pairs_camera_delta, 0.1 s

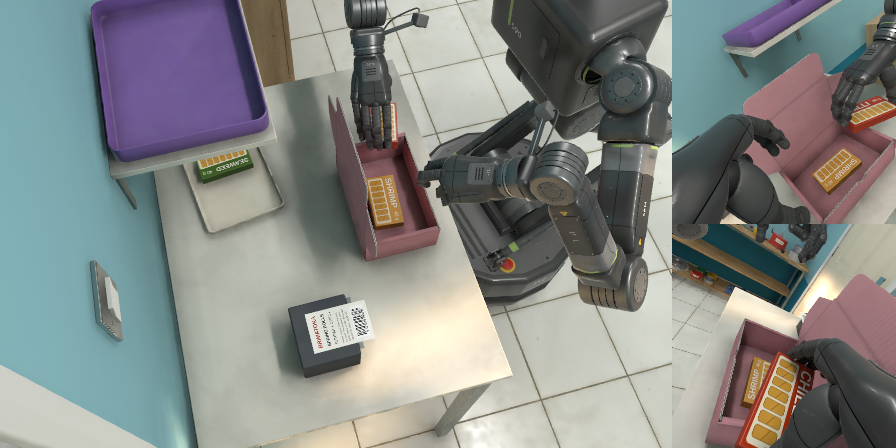R 97 -203 1329, 15 63 76, -3 78 -63, 96, tips 15 -15 121, 21 111 122, 4 110 123, -12 110 120, -28 104 103. L 198 -72 1141, -12 17 98, 98 17 9, 67, tips 15 -6 124, 24 -88 126, 6 -88 125, -10 -40 66, -22 -39 60. Base. Camera 1249, -2 -44 -90

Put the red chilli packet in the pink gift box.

R: position x=+13 y=+47 z=-20 rotation rx=+4.7 ry=-0.1 rz=-0.5 grip=-1 thumb thumb_x=-3 thumb_y=+8 thumb_z=+2 index index_x=+0 index_y=-6 index_z=+2 middle middle_x=+0 middle_y=-4 middle_z=+1 ring ring_x=+1 ring_y=-3 ring_z=+1 little little_x=+0 little_y=+0 little_z=+0 | L: position x=+1 y=+0 z=+0 rotation rx=+0.0 ry=-0.1 rz=+0.0 grip=-1 thumb thumb_x=+0 thumb_y=+0 thumb_z=+0 index index_x=+0 index_y=+0 index_z=+0 middle middle_x=+0 middle_y=+0 middle_z=+0 ring ring_x=+0 ring_y=+0 ring_z=+0 little little_x=+0 little_y=+0 little_z=+0 | base forward=+0 left=+0 turn_left=+0.0
